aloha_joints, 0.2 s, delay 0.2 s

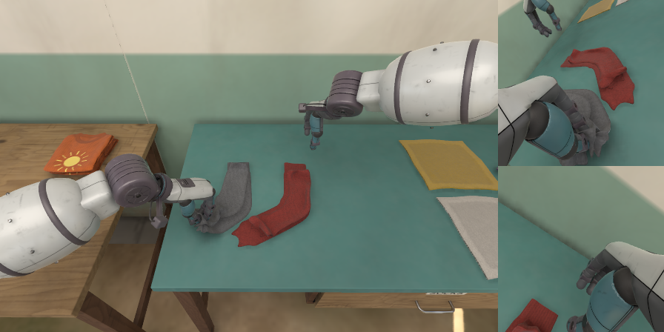R joints 123 43 -122 98 56 -47 75, 820 -206 948, 0 0 -100, 100 -1 0, 49, tips 21 23 153, 30 93 155, 5 93 154. L joints 56 55 -53 123 54 -59 9, 571 135 866, 0 0 -100, -66 75 0, 0, tips 21 -47 154, 30 -67 155, 6 -65 155. Torso joints 492. Base. Head 0 46. Camera 189 0 1459, 70 0 -72, 0 -100 0
[0.974, 0.959, -0.920, 2.147, 0.948, -1.025, 0.160, 0.00, 0.021, -0.047, 0.154, 0.030, -0.067, 0.155, 0.006, -0.065, 0.155, 2.145, 0.751, -2.132, 1.702, 0.973, -0.823, 1.304, 0.42, 0.021, 0.023, 0.153, 0.030, 0.093, 0.155, 0.005, 0.093, 0.154, 0.492, 0.000, 0.000, 0.000, 0.001, 0.798]

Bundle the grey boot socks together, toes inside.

[1.001, 0.907, -0.902, 2.160, 0.879, -1.110, 0.294, 0.00, 0.023, -0.068, 0.146, 0.029, -0.053, 0.149, 0.006, -0.058, 0.151, 2.143, 0.751, -2.132, 1.701, 0.972, -0.821, 1.304, 0.42, 0.022, 0.023, 0.153, 0.030, 0.093, 0.155, 0.006, 0.093, 0.154, 0.492, 0.000, 0.000, 0.000, 0.001, 0.797]
